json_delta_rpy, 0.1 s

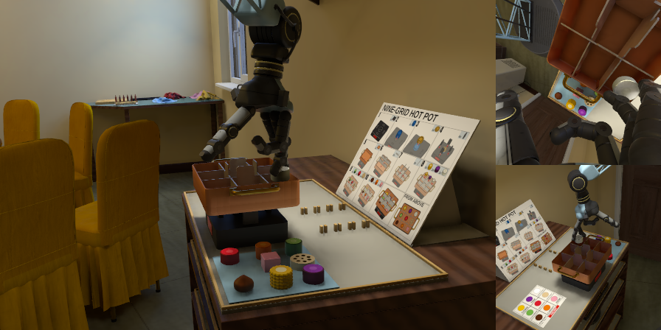R 671 -128 202, -24 -6 -97, 95 21 -25, 151, tips 0 -117 161, 30 110 168, 0 58 179, -30 -25 119. Camera 254 -1009 424, 40 89 -23, 90 -42 -4

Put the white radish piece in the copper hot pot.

{"arm": {"position": {"x": -0.4, "y": -0.8, "z": -9.1}, "rotation": {"roll": 0.0, "pitch": 0.0, "yaw": 0.7}, "grip": 1.00}}
